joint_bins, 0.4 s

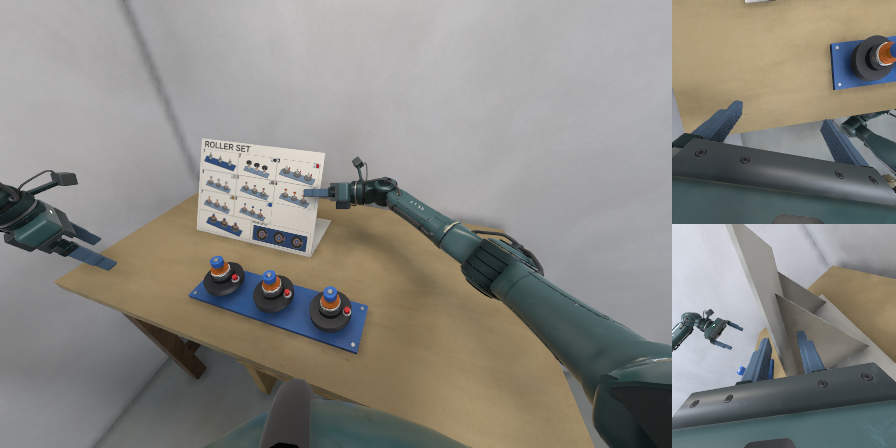R joints 63 20 -55 50 -47 47 -49, 681 -31 164, 37 92 -14, 77 -39 -51, 36. L joints 109 66 -114 74 -67 71 -44, 537 438 147, 23 -25 -94, -74 -68 0, 110. Torso joints 329. Base. Camera 115 -14 490, 78 -12 -61, -16 -99 0

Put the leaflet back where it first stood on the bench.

128 127 128 127 128 128 128 84 128 128 128 128 128 128 128 255 128 128 128 128
